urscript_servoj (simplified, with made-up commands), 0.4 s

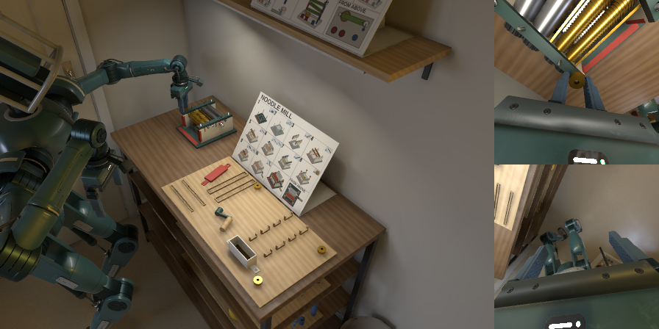R joints 129 70 -90 129 -55 109 -100, 281 -266 1114, -1 0 -100, -26 -97 0, 110. L joints 60 68 -52 85 -102 99 -16, 463 463 916, -1 1 -100, -48 -88 0, 27. Torso joints 362. Base. Camera 550 -1034 1854, 10 75 -65, 99 -13 0
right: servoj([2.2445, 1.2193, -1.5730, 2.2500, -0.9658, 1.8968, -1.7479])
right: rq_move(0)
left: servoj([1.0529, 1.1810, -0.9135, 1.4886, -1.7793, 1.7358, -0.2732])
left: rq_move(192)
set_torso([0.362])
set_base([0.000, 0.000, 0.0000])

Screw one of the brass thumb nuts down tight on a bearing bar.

left: servoj([1.0674, 1.1887, -0.9361, 1.4884, -1.7652, 1.7225, -1.0177])
left: rq_move(204)
set_base([0.000, 0.000, -0.0001])
